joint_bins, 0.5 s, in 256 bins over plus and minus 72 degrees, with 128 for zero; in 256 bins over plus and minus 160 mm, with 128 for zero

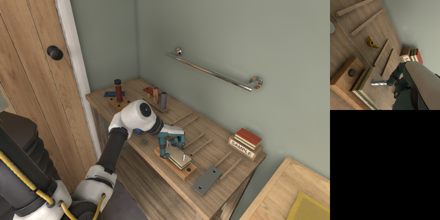R joints -8 28 113 -13 -84 30, 353 -457 50, -22 -38 -90, 87 -49 -1, 31, tips 16 15 110, 16 76 109, 6 45 64, -10 43 57, -22 42 51. Torso joints 331. Base. Camera -97 -553 572, 77 24 -59, 33 -94 4

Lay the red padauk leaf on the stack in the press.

128 128 128 128 128 128 91 127 127 127 128 128 127 128 128 133 128 127 131 128 126 130 128 128 128 128
